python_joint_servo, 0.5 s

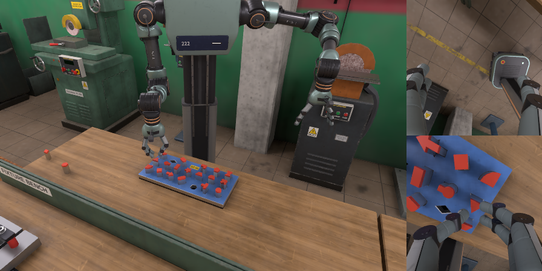R joints -1 -5 107 -6 -107 88, 409 -214 87, 0 0 -100, 1 -100 0, 15, tips 0 -16 146, 12 16 147, -12 15 146. L joints -23 84 112 -105 71 -67, 369 466 190, 0 0 -100, 0 -100 0, 126, tips 0 75 145, 12 -74 147, -12 -74 147. Torso joints 909. Base. Camera 1308 -81 730, -85 6 -53, 7 100 0
right.servo_j([-0.009, -0.093, 1.874, -0.100, -1.864, 1.529])
right.gripper.move(0.015)
right.move_thumb(0.000, -0.016, 0.146)
right.move_index(0.012, 0.016, 0.147)
right.move_middle(-0.012, 0.015, 0.146)
left.servo_j([-0.399, 1.459, 1.959, -1.828, 1.245, -1.163])
left.gripper.move(0.126)
left.move_thumb(0.000, 0.075, 0.145)
left.move_index(0.012, -0.074, 0.147)
left.move_middle(-0.012, -0.074, 0.147)
torso.move(0.909)
base.move(0.000, 0.000, 0.000)

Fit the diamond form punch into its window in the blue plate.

right.servo_j([-0.066, 0.220, 1.916, 0.226, -1.842, 1.635])
right.gripper.move(0.025)
right.move_thumb(0.000, -0.022, 0.146)
right.move_index(0.012, 0.021, 0.147)
right.move_middle(-0.012, 0.020, 0.146)
left.servo_j([-0.400, 1.461, 1.961, -1.828, 1.244, -1.160])
